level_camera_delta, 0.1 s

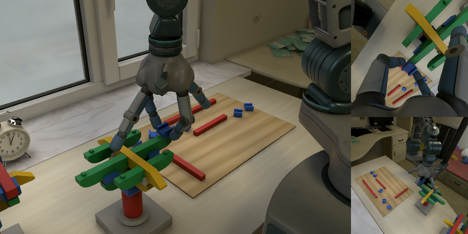R -17 358 570, 0 100 0, -68 0 73, 34, tips 0 -26 157, 120 0 142, 0 26 158, -119 0 142. Base. Camera 568, 0 51 86, 100 -1 0

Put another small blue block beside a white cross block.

R500493500500500500501i503500497m500500500r496500497 B500500500
